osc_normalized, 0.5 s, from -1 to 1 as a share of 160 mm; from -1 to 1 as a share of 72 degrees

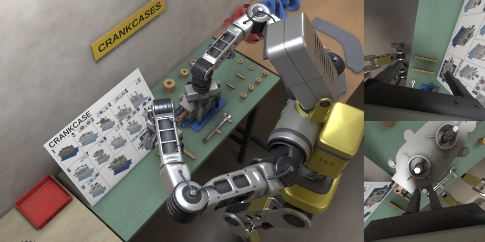R 405 6 128, 0 0 -100, -70 -72 0, 21. L 407 247 192, 0 0 -100, 98 -19 0, 110. Base. Camera 40 769 1282, 28 -48 -83, -87 -50 0

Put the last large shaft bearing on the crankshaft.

[0.000, 0.000, 0.078, 0.000, 0.000, 0.007, 0.62, 0.000, 0.000, 0.000, 0.000, 0.000, 0.000, -1.00, 0.000, 0.000, 0.000]
